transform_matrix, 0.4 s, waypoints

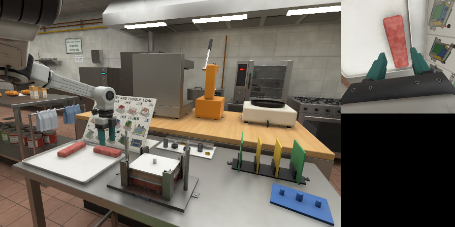R 755 262 75, 0 0 -100, 100 5 0, 56. Base. Camera 159 -352 400, 88 41 -22, 43 -90 3
matrix: -0.050 0.999 -0.005 0.755 0.999 0.050 -0.001 0.262 0.000 -0.005 -1.000 0.075; gripper: 0.056
base: 0.000 0.000 0.000

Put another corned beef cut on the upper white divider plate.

matrix: -0.048 0.999 -0.004 0.756 0.999 0.048 -0.001 0.236 -0.001 -0.004 -1.000 0.036
